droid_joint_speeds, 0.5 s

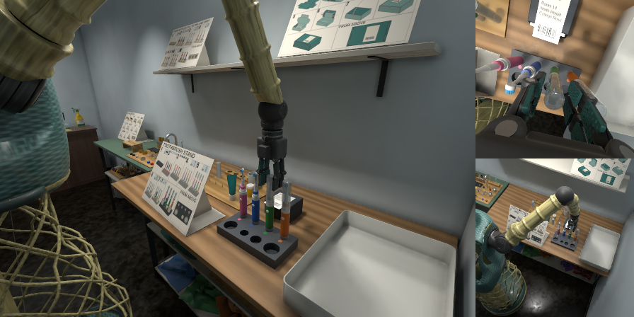R joints 143 35 -20 109 -31 -26 -5, 585 -589 1026, 1 0 -100, -7 -100 0, 41. Torso joints 812. Base. Camera 7 -945 1335, 72 62 -32, 65 -76 -2

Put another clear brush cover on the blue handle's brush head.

[0.16, -0.02, -0.03, 0.03, -0.02, -0.12, 0.01, 0.63, 0.000, 0.000, 0.000, 0.000]
